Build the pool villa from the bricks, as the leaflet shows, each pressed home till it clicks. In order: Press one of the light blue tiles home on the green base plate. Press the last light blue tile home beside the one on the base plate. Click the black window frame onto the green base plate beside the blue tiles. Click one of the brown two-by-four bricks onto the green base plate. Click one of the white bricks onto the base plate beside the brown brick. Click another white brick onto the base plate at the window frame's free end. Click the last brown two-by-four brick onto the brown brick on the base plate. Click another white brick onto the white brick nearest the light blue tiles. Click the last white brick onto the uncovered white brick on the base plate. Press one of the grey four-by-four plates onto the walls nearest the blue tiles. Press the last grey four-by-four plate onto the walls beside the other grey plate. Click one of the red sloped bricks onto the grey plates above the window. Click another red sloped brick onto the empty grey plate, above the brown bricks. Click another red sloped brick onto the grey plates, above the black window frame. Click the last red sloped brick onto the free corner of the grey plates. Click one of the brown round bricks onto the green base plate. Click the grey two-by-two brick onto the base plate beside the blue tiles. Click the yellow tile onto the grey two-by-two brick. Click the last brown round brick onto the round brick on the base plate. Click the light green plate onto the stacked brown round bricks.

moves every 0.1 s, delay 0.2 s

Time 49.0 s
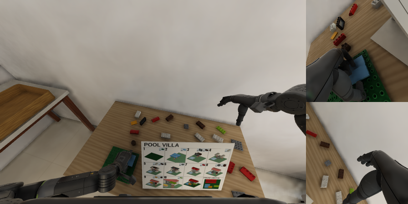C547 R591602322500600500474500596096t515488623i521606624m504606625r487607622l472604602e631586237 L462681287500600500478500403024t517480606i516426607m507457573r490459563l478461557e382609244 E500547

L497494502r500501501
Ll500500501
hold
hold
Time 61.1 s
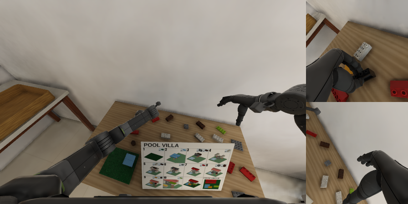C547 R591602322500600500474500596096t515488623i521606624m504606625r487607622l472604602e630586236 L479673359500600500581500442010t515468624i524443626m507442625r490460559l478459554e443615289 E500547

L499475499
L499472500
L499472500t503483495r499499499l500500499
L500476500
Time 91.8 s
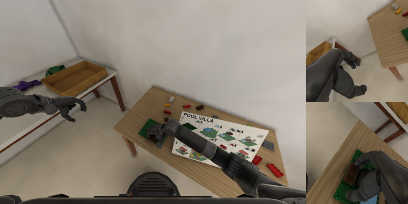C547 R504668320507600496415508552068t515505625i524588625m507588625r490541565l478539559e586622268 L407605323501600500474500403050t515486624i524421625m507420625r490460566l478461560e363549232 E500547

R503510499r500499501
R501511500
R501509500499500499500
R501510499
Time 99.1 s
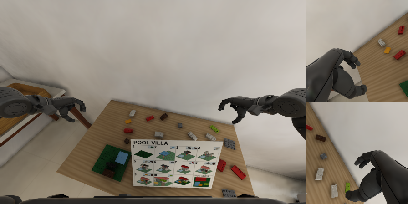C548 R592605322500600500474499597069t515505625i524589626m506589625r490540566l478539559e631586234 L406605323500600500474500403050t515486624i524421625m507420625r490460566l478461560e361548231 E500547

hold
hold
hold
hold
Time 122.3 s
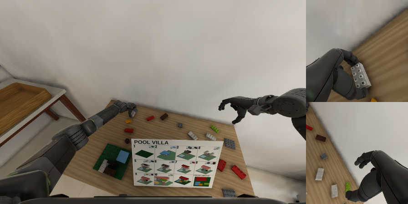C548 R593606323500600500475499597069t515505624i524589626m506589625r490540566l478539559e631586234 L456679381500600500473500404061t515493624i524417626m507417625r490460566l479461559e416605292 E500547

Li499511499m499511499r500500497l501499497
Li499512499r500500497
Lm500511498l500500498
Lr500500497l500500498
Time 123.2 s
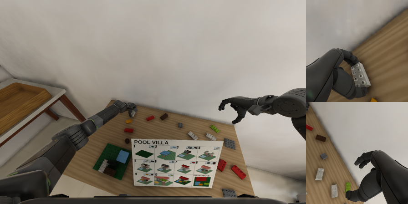C548 R593606323500600500475499597069t515505625i524589626m506589625r490540566l478539559e631586234 L456679381500600500473500404058t515490624i524417626m506417625r490459559l479460553e415605292 E500547

L499475499
L499475499
L499480499
Lr499499499
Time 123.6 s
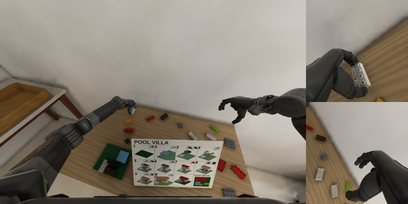C547 R593606323500600500475499597069t515505625i524589626m506589625r490540566l478539559e631586234 L456669381500600501473500404058t515490624i524417626m506417625r490458557l478458551e411602291 E500547

hold
hold
B496499500
B484495500
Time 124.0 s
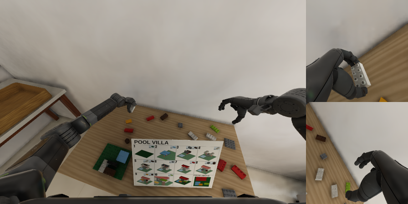C547 R593606323500600500475499597069t515505625i524589626m506589625r490540566l478539559e631586234 L456664381500600500473500404058t515490624i524417626m506417625r490457556l478458551e409601292 E500547

B469489499
B458485498
B455484498
B459486499
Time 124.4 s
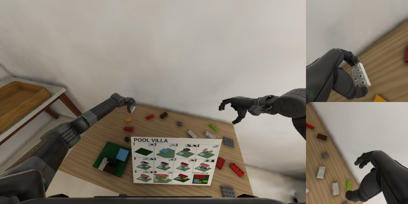C548 R593606321500600500475500597069t515505625i524589626m506589625r490540566l478539559e632586230 L456665379500600500473500404058t515490624i524417626m506417625r489457556l478458551e410600288 E500547

B472490499
L498503506 B489496500
hold
hold
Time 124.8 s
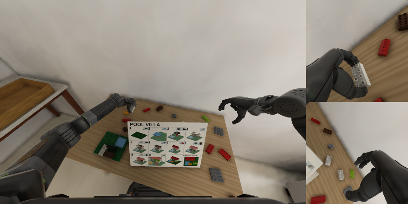C547 R592605324499600501475499597069t515505624i524589626m506589625r490540566l478539559e630586237 L455663383500600501473501404058t515491624i524417626m506417625r489457556l478458551e408601295 E500547

hold
hold
hold
hold
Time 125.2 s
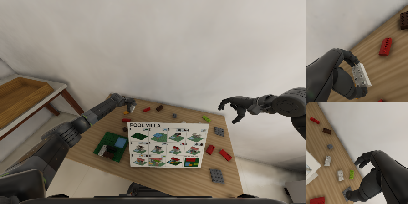C548 R593606322500600500475500597069t515505625i524589626m506589625r490540566l478539559e631586232 L456665381500600500473500404058t515491624i524417626m506417625r489457556l478458551e410601290 E500547

hold
hold
hold
hold
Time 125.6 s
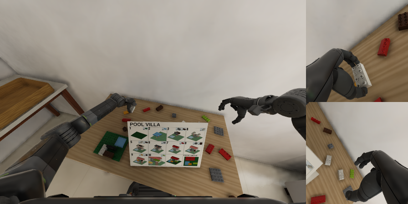C547 R593606323500600501474499597069t515505625i524589626m506589625r490540566l478539559e631586234 L456664381500600500473500404058t515491624i524417626m506417625r489457556l478458551e409601292 E500547

hold
hold
L499498498
L497491495
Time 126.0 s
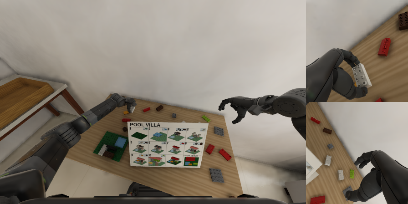C548 R593606323500600500475500597069t515505625i524589626m506589625r490540566l478539559e631586234 L456664381500600500473500404058t515491624i524417626m506417625r489457556l478458551e409601292 E500547

L492484488
L484486473
L476492458
L472497451
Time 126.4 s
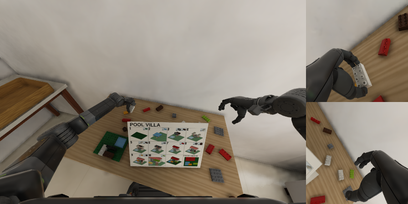C548 R593606322500600500475500597069t515505625i524589626m506589625r490540566l478539559e631586234 L455661379500600500473500404058t515491624i524417626m506417625r489457556l478458551e406600290 E500547

L472499450
L472500450
L473500450
L473500451e466479462
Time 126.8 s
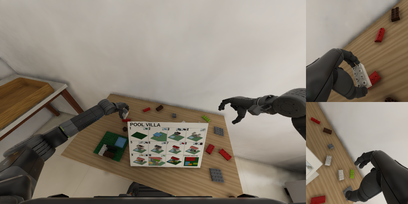C547 R593605323500600501474499597069t515505625i524589626m506589625r490540566l478539559e631586234 L444659361500600501473501404058t515491624i524417626m506417625r489457556l478458551e389599276 E500547

L473500451
L472500450
L472500451
L472500452
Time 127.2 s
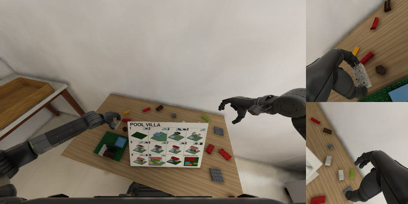C547 R593606323500600501474499597069t515505625i524589626m506589625r490540566l478539559e631586234 L433659340500600501473501404058t515491624i524417626m506417625r489457556l478458551e375591259 E500547

L474500450
L478500450
L483500450
L500500452499501500500
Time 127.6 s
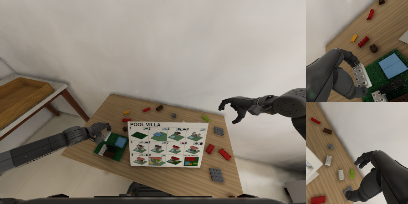C547 R593605323500600501474499597069t515505624i524589626m506589625r490540566l478539559e631586234 L422659319500600501473501404058t515491624i524417626m506417625r489457556l478458551e366577244 E500547

L520500460
L538501477
L547501493
L545504501
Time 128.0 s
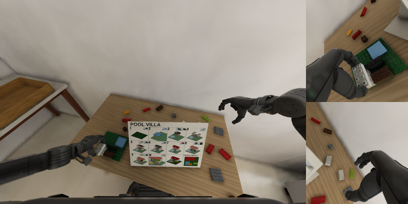C547 R593605323500600501475499597069t515505625i524589626m506589625r490540566l478539559e631586235 L421659300500600501472501404058t515491624i524417626m506417625r489457556l478458551e363566237 E500547

L535508503e513540509
L521511502
L509512501
L502509500
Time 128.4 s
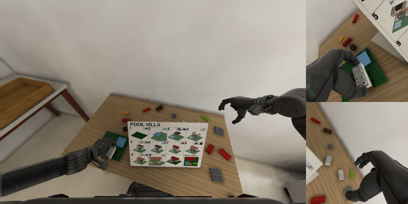C547 R593605323500600501475499597069t515505625i524589626m506589625r490540566l478539559e631586234 L439661298500600500472500404058t515491624i524417626m506417625r489457556l478458551e367583240 E500547

hold
hold
hold
hold
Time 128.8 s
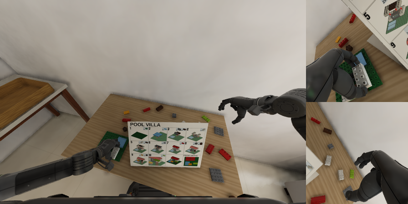C547 R593606323500600501475499597069t515505625i524589626m506589625r490540566l478539559e631586234 L441664298500600500472500404058t515491624i524417626m506417625r489457556l478458551e369587240 E500547

hold
L500500502
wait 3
L500504502
L501510502
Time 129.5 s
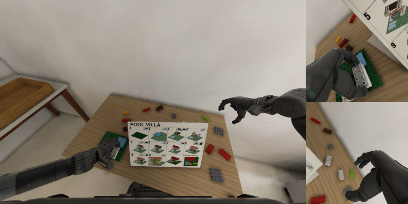C547 R593606323500600501475499597069t515505625i524589626m506589625r490540566l478539559e631586234 L441665298500600500472500404058t515491624i524417626m506417625r489457556l478458551e369588240 E500547

L501514502
L500515501
L499515501
L500514500
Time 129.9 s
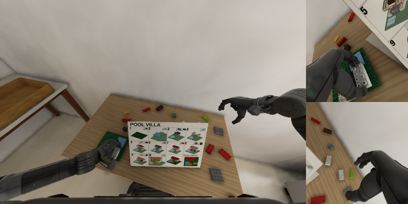C547 R593606323500600501475499597069t515505625i524589626m506589625r490540566l478539559e631586234 L442669299500600500472500404058t515491624i524417626m506417625r489457556l478458551e370590240 E500547

L499511501
L498508501
L499506501
L499504501
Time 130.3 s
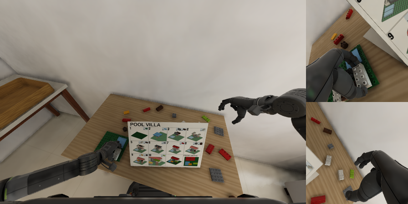C547 R593606323500600501475499597069t515505625i524589626m506589625r490540566l478539559e631586234 L441674299500600500472500404058t515491624i524417626m506417625r489457556l478458551e371593240 E500547

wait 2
Lt500489499i500505499m500505499
L499500500t499500500i500501500m500501500
L499499500t500501500i500499500m500499500
L499497500t500501500i500498500m500498500
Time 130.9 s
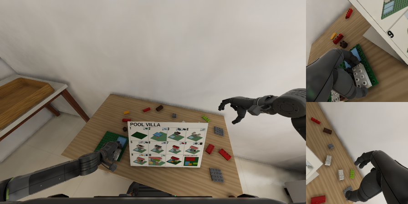C547 R593606323500600501475499597069t515505625i524589626m506589625r490540566l478539559e631586234 L441675299500600500472500404059t515491624i524417625m506417625r489457556l478458551e372594240 E500547

L499492501t500501500i500498500m500498500
L500487501t500502500i500497500m500497500
L500489501t500503500i500497500m500496500r500501501l500501501
L500494499499500500500t500502500i500497500m500497500r500501502l500500503
